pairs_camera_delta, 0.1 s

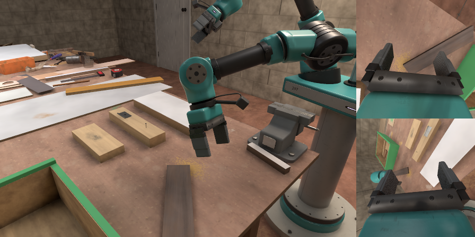R 75 -337 931, -70 70 -9, 1 13 99, 94. L 92 70 621, 25 96 10, -60 23 -77, 94. Camera 471, -1 -89 -46

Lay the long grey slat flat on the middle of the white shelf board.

R: position x=+0 y=+0 z=+0 | L: position x=-16 y=+6 z=+4 rotation rx=-4.0 ry=+14.1 rz=+3.4
